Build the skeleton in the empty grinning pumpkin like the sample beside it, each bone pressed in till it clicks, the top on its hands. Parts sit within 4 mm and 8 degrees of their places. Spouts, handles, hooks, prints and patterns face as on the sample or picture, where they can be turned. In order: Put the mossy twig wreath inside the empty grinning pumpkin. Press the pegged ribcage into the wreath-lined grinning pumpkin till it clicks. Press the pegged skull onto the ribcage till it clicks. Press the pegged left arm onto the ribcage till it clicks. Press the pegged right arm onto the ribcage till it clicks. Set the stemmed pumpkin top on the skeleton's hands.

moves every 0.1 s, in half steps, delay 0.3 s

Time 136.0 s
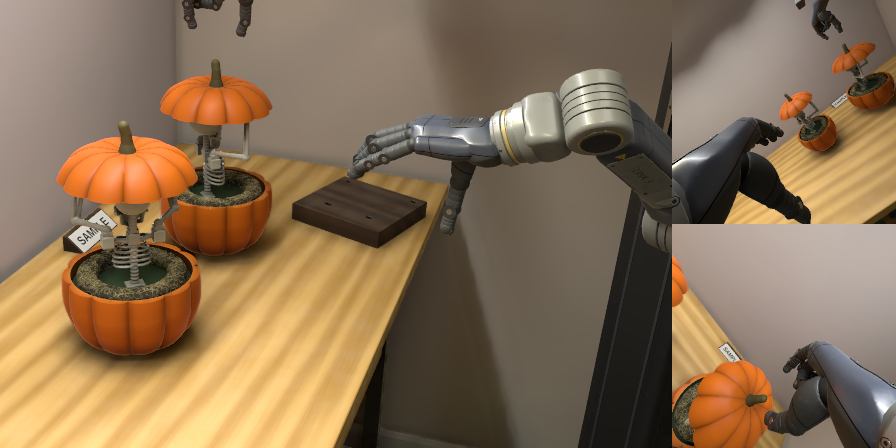C525 R460583613494596526400492506040t515509624i515584625m506543574r490540565l479539559e530548665 L527601499460590516583543465096t515512623i521394624m504394625r487393622l472396602e618612514

hold
hold
hold
hold
hold
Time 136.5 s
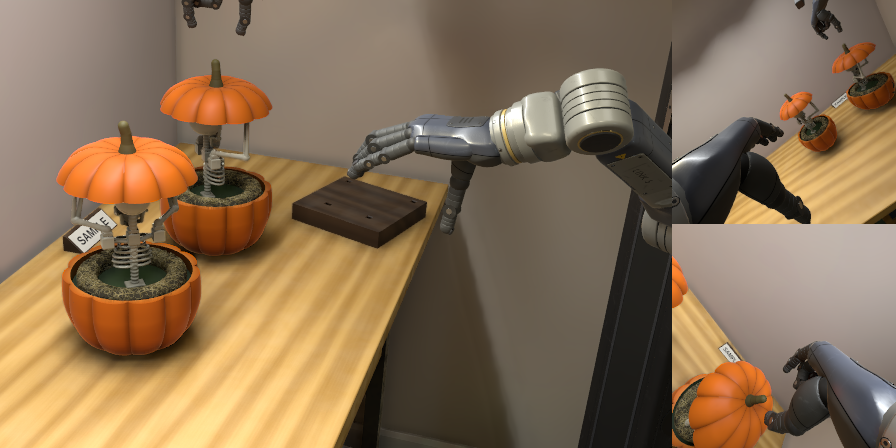C525 R460582613494596526400492505040t515509624i515584625m506543574r490541566l479539560e529548665 L527601499460590516583543465096t515512623i521394624m504394625r487393622l472396602e618612514

hold
hold
hold
hold
hold
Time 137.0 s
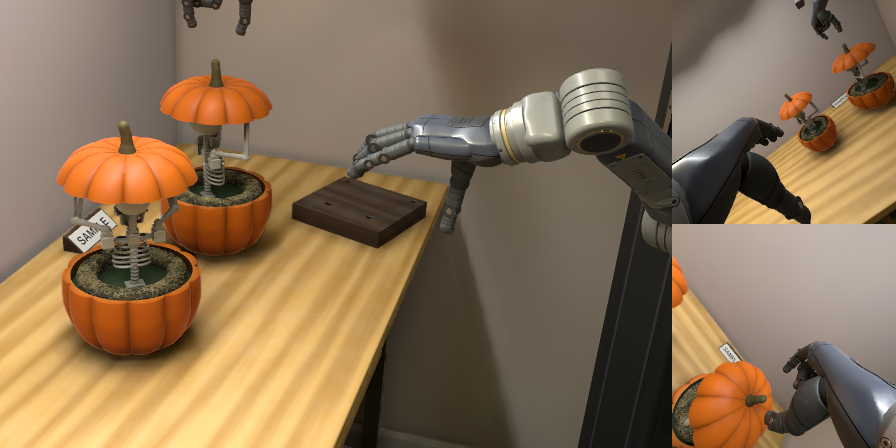C525 R460582613494596526400492506040t515509624i515584625m506543574r490541566l479539560e529548665 L527601499460590516583543465096t515512623i521394624m504394625r487393622l472396602e618612514

done
